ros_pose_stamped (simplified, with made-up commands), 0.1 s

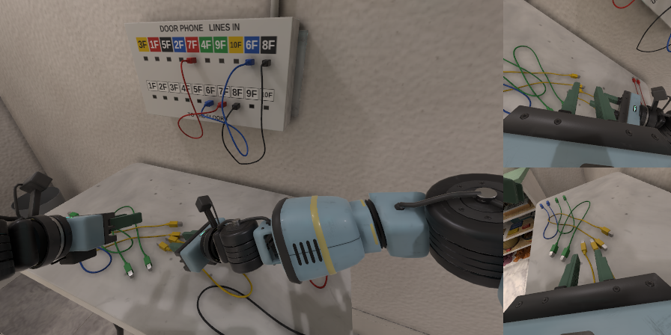R 574 182 796, 42 76 -50, 87 -49 -1, 28. L 543 263 898, 82 -26 -52, -14 -95 26, 28. Base. Head 2 31. Camera 241 3 1205, 86 3 -51, 3 -100 0
right_pose: {position: {x: 0.5740, y: 0.1824, z: 0.7960}, orientation: {x: -0.750, y: -0.434, z: -0.428, w: 0.257}}
right_gripper: {position: 0.0284}
left_pose: {position: {x: 0.5429, y: 0.2633, z: 0.8983}, orientation: {x: 0.870, y: 0.002, z: 0.469, w: 0.151}}
left_gripper: {position: 0.0279}
base: {forward: 0.0000, left: 0.0000, turn_left: 0.000}
head: {pan: 0.035, tilt: 0.540}

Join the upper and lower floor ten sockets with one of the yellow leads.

right_pose: {position: {x: 0.5753, y: 0.1869, z: 0.7949}, orientation: {x: -0.748, y: -0.437, z: -0.429, w: 0.257}}
left_pose: {position: {x: 0.5428, y: 0.2631, z: 0.8983}, orientation: {x: 0.870, y: 0.002, z: 0.468, w: 0.151}}
base: {forward: -0.0003, left: -0.0001, turn_left: 0.000}
